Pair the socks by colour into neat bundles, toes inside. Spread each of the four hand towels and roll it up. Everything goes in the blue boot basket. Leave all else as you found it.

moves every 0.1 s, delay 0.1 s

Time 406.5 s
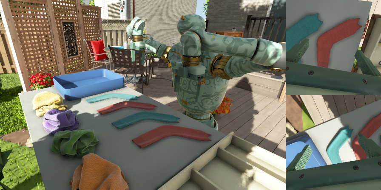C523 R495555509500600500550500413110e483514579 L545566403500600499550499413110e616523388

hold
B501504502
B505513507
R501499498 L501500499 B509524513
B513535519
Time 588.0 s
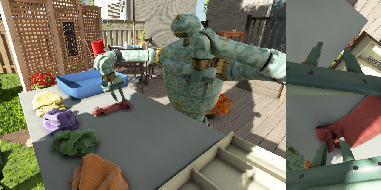C523 R472594456531595503405531491030e456546527 L551567396500600500585500448050e620533378

R509494500499498512504
R511496500499497513500
R511495501498497514500
R511495501498498514500
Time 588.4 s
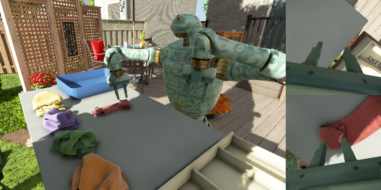C523 R476592456512599501402512487034e457542527 L551567396500600500585500448050e620533378

R510495501498498512500
R507497500499499507500
hold
hold
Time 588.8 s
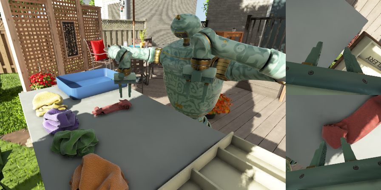C523 R479591456500600500401500486034e457539526 L551567396500600500585500448050e620533378

hold
R504504503500497503506
R507508505500495506510
R508510506499495506500
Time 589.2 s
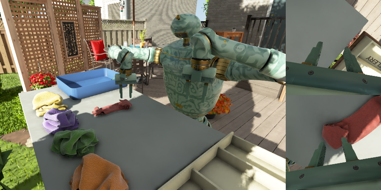C523 R480593458496600500402496482044e457539526 L551567396500600500585500448050e620533378

R508510506499496506500
R505512504499497505500
R502513501499499503500
R500514500500500502500
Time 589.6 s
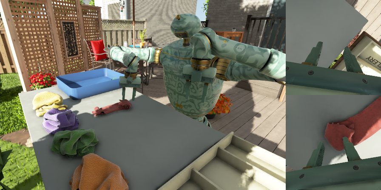C523 R482598459489599498403488478044e457541526 L551567396500600500585500448050e620533378

R500514501500500502500
R500514501499500502500
R499512500499500502492
R499507500
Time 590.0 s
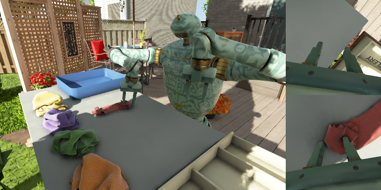C523 R482604459486599497404485478038e457544525 L551567396500600500585500448050e620533378

R498502500501500499492
R498500500501500498500
R497500500500500497492
R497500500500500497500
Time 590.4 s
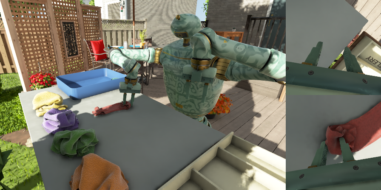C523 R481604459488599498403488478023e457545525 L551567396500600500585500448050e620533378

R498500500501500498492
R497500500501500498500
R497500500501500497492
R497500500501500495492
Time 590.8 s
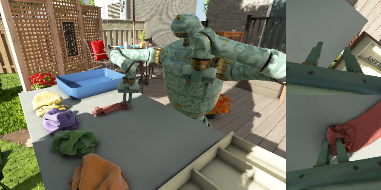C523 R479604458491600499403491478010e457545526 L551567396500600500585500448050e620533378

R497500499501500494495
R497500499500500496495
hold
R500500501
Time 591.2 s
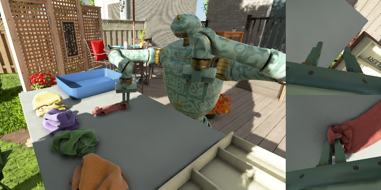C523 R479604458497600499403497477008e456546527 L551567396500600500585500448050e620533378

hold
hold
R499496501501499498500
R499491500501499496500
R499489500501499495500
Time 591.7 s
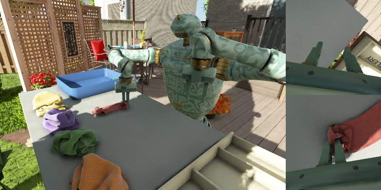C523 R478602458500600500403500477008e456545527 L551567396500600500585500448050e620533378

R498488500502498494500
R495487499502496493500
R493488499502494493500
R492488499502493493500
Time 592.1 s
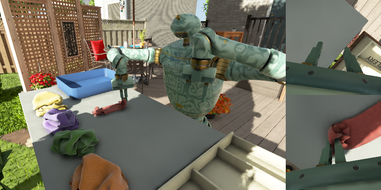C523 R476597458510599503405510471008e457543527 L551567396500600500585500448050e620533378

R492487498503493493500
R490490497503493493500
R488495496503492493500
R487496496503491493500
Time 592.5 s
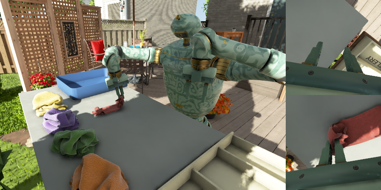C523 R471593456520597510411522461008e458540523 L551567396500600500585500448050e620533378

R487497495503491493500
R487501495503492494500
R488505494503493494500
R488507493503494494500
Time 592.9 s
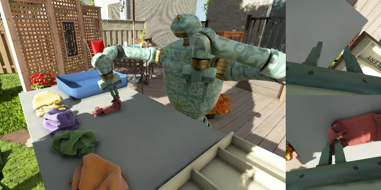C523 R466594454529594517419533452008e461539516 L551567396500600500585500448050e620533378

R488508493503495495500
R490509495503496497500
R494509497502498498500
R495510497501499498500
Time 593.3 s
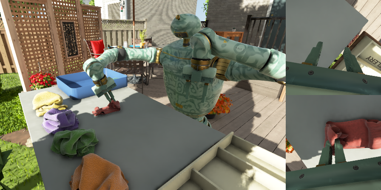C523 R461597451533591523424541449008e465541507 L551567396500600500585500448050e620533378

R495509497501499499500
R497505498
R499501500500499500500
hold
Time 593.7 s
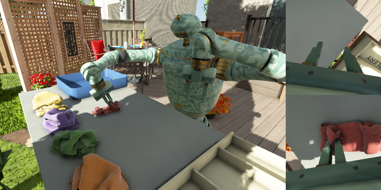C523 R460600450534591525425542449008e467543504 L551567396500600500585500448050e620533378

hold
R500499499499500501510
R498498498498500502500
R497498498498500503500
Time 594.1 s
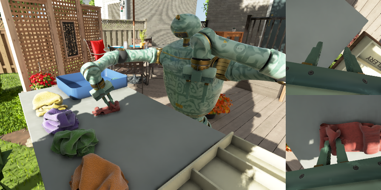C523 R459600450533591523425540448018e467543504 L551567396500600500585500448050e620533378

R498498497497500503508
R498498497497501503500
R497497498498501503503
R498491499497500504500
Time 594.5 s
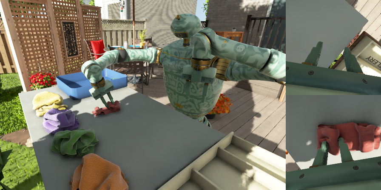C523 R458599448529594520423535447029e466542506 L551567396500600500585500448050e620533378

R499485499496500505503
R499482499496500506500
R500483500496500506503
R503487503495500507500
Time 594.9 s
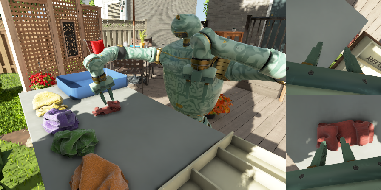C523 R458592448521597514420525445035e464537510 L551567396500600500585500448050e620533378

R507492506495500508504
R509493506494501508500
R509493506494501509503
R509494507494501509500e492501519
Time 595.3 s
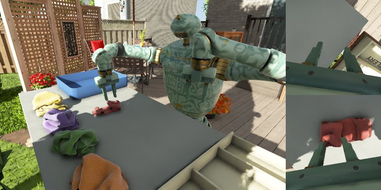C523 R461589450508600505417509445042e460535520 L551567396500600500585500448050e620533378

R508494506495500508500e494501516
R505496504497500504500e497500510
Re499500504
hold
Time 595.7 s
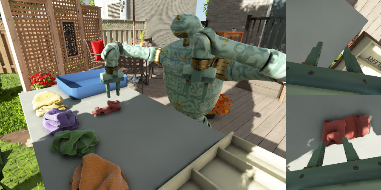C523 R463587452500600500417500445042e458535525 L551567396500600500585500448050e620533378

hold
R505507503499502503503
R510513506497505505504
R511515507497506505500
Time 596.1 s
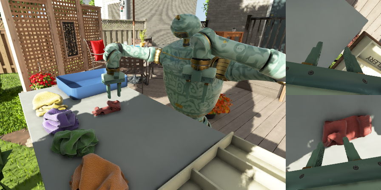C523 R465591453496600498415496448046e457537526 L551567396500600500585500448050e620533378

R509515506497505505500
R505515503498503504500
R502515501499501503500
R501515501499500502500
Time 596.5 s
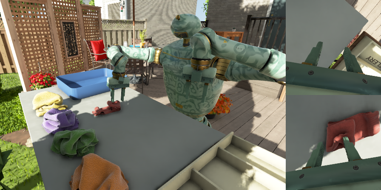C523 R467598455490599495413489453046e456541528 L551567396500600500585500448050e620533378

R500515501499500502500
R500514500499500502500
R500513500499500502493
R499508500
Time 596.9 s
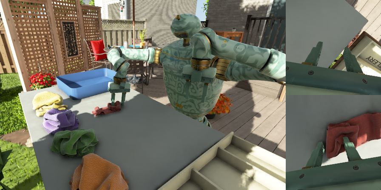C523 R467604454487599493413485453040e456544528 L551567396500600500585500448050e620533378

R499503500500500499492
R498501500501499497500
R498501499502499497490
R498501499502500497490
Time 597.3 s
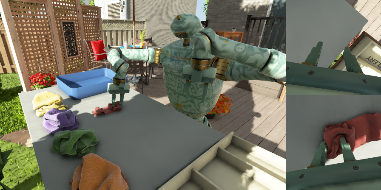C523 R466604454489599494413487452024e456544528 L551567396500600500585500448050e620533378

R498501499502500497493
R498501499
R498501499502500498491
R496501499503500496491
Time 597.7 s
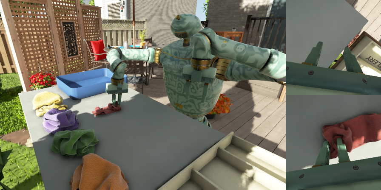C523 R465603453492600496413491452012e456544526 L551567396500600500585500448050e620533378

R496500499503500494494
R497500499501500496494
R499501499500500499495
R500501500500500500495
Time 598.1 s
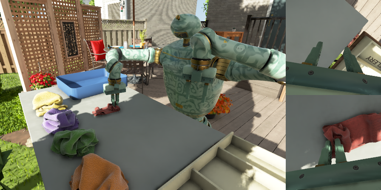C523 R464603453497600498412497452009e457544525 L551567396500600500585500448050e620533378

R500501500500500500495
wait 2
R505500505501499499500
R511499509501497499500
R514498511501496498500
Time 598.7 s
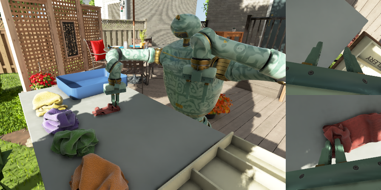C523 R466603454497600499413497451009e456544527 L551567396500600500585500448050e620533378

R515497511501497498500
R515497511501497498500
R514496511501497498500
R513494511502497498500
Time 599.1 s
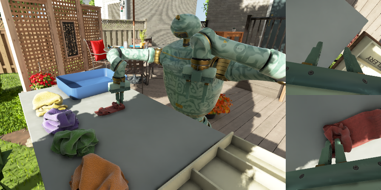C523 R472602459499600500415499447009e456543530 L551567396500600500585500448050e620533378

R514492511502496498500
R514492511501496498500
R512492510502497497500
R506490505503498495500
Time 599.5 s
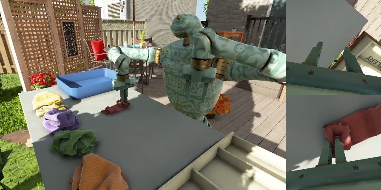C523 R478599463502600502418503443009e455541532 L551567396500600500585500448050e620533378

R500488499504498494500
R497488497506499493500
R496489497506499492500
R493492495505498493500
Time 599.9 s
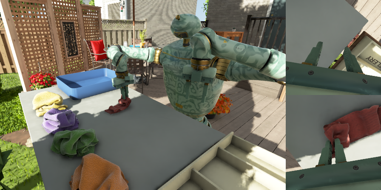C523 R477594463512599509420515441009e457539529 L551567396500600500585500448050e620533378

R490495493504499494500
R489496492504499494500
R488497492505499494500
R488501492505499494500
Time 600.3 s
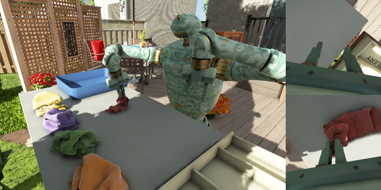C523 R473592460522596517424527441009e459537522 L551567396500600500585500448050e620533378

R488504491505499494500
R488506491505499494500
R488507491504499495500
R491508493503499496500
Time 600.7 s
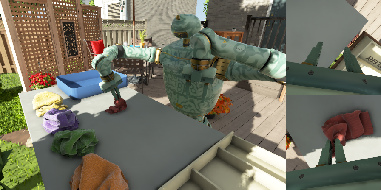C523 R467594456531592524428539443009e463538512 L551567396500600500585500448050e620533378

R494508496502499497500
R495508497502500498500
R495508497502500498500
R498505498
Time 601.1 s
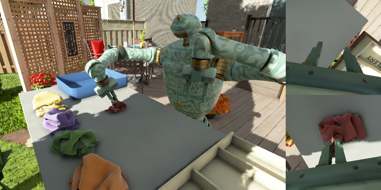C523 R464598453535589528430545444008e466541506 L551567396500600500585500448050e620533378

hold
hold
hold
R500500500
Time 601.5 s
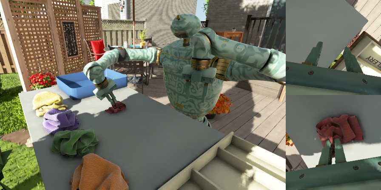C523 R464599453536589529431546444008e466542506 L551567396500600500585500448050e620533378

hold
hold
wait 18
R500500498500498500500
R500501495500496500500
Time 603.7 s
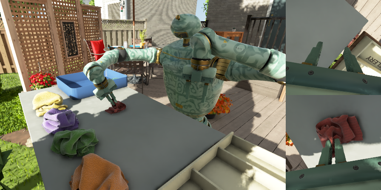C523 R464599453535589529431546444008e467542505 L551567396500600500585500448050e620533378

R501501493500496501500
R501501494500496501510
R499500495499498501500
R497499496497499502500
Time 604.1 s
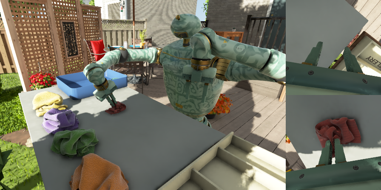C523 R464599450533589531434545440019e469542501 L551567396500600500585500448050e620533378

R497498498497500503500
R497497498497500503510
R497498497497500503500
R498497498497500503504
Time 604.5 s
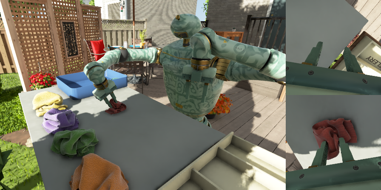C523 R462599449529592527432540438029e468541502 L551567396500600500585500448050e620533378

R498490499496500505500
R499483499495500506503
R499480499494500506500
R499482500494500507512
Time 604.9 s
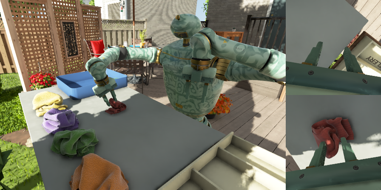C523 R461594448522595521430530436036e466536508 L551567396500600500585500448050e620533378

R502487503494501507500
R507491505493501507511
R509492506492501508500
R509493507493502508511
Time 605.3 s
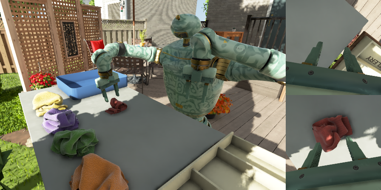C523 R463589449511599510427515434058e462533517 L551567396500600500585500448050e620533378

R508494507493502507500
R507494506494501507500
R505496504496501504500
hold
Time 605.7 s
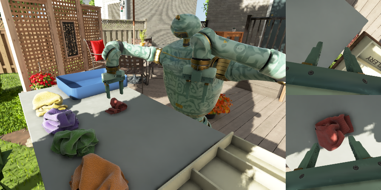C523 R466586452500600500424500435069e459532524 L551567396500600500585500448050e620533378

R500499500500500500500
hold
R501500501500499500515
R502505502500499501500
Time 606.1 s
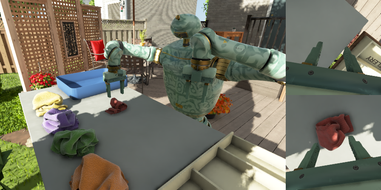C523 R466586452500600500424500435069e459532524 L551567396500600500585500448050e620533378

R503510503499498502529
R504512504498497503500
R504512504498497502500
R502513502499499501500
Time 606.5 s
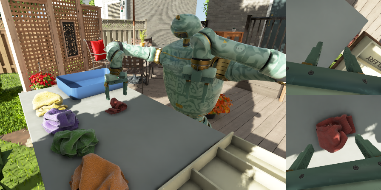C523 R468590453497600498426496432098e458535526 L551567396500600500585500448050e620533378

R501514501499500501500
R501514501
R500514500
R501514500499500501500
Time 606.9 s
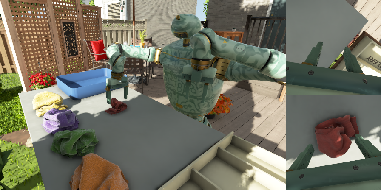C523 R468597453496600497427494432098e457538526 L551567396500600500585500448050e620533378

R501513501
R500508501
hold
hold
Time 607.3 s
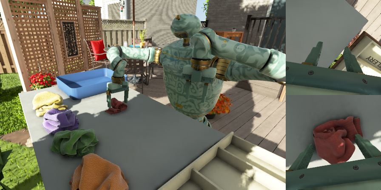C523 R468601453495600496427493432098e457541526 L551567396500600500585500448050e620533378

R501499500500500500481
hold
R500500501
R500500501500500500497
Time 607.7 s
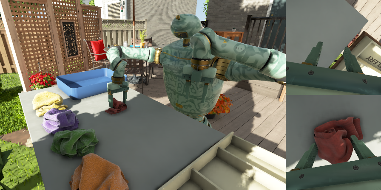C523 R468601453495600496427493432079e457541526 L551567396500600500585500448050e620533378

hold
hold
R501499500500500500490
R501500500500500500490
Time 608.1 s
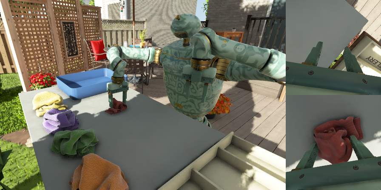C523 R468602453495600496427493432067e457541526 L551567396500600500585500448050e620533378

R500500500500500500492
hold
hold
hold
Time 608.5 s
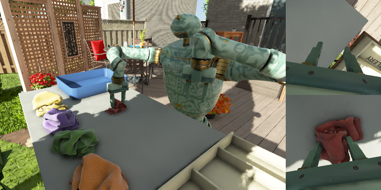C523 R468602453495600496427494432059e457541526 L551567396500600500585500448050e620533378

R501499501500500500490
hold
R500500500500500500490
R500501500501500499500
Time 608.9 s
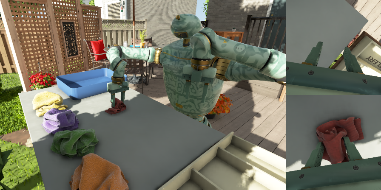C523 R468602453495600496427494432039e457541526 L551567396500600500585500448050e620533378

R500501500501500499490
R500500500501500499490
R500500500501500499490
R500500500501500500490
